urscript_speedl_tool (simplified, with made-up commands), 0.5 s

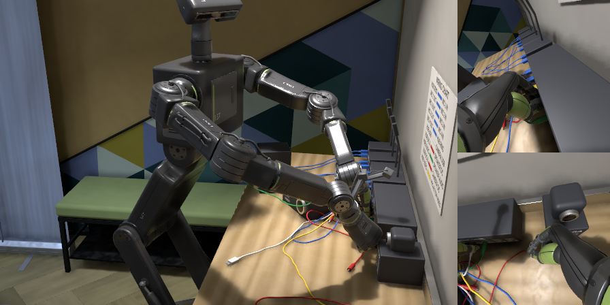R 370 739 1302, 3 71 70, 80 40 -44, 0, tips 10 47 124, 22 48 123, 7 44 68, -10 41 61, -22 40 55. L 430 747 1486, 30 95 7, -18 12 -98, 10, tips 14 -30 124, 23 -55 126, 6 -55 127, -11 -43 56, -22 -42 51. Base. Camera 794, 0 35 94, 100 0 0

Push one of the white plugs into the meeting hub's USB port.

right: speedl(in_tool([0.001, 0.000, 0.000, 0.00, 0.00, 0.00]), a=5)
right: rq_move(255)
right: set_thumb([0.000, 0.000, 0.000])
right: set_index([0.000, 0.000, 0.000])
right: set_middle([0.000, 0.000, 0.000])
right: set_ring([0.000, 0.000, 0.000])
right: set_little([0.000, 0.000, 0.000])
left: speedl(in_tool([0.004, -0.001, 0.000, -0.08, 0.02, -0.06]), a=5)
left: rq_move(254)
left: set_thumb([0.000, 0.000, 0.000])
left: set_index([0.000, 0.000, 0.000])
left: set_middle([0.000, 0.000, 0.000])
left: set_ring([0.000, 0.000, 0.000])
left: set_little([0.000, 0.000, 0.000])
set_base([0.000, 0.000, 0.000])
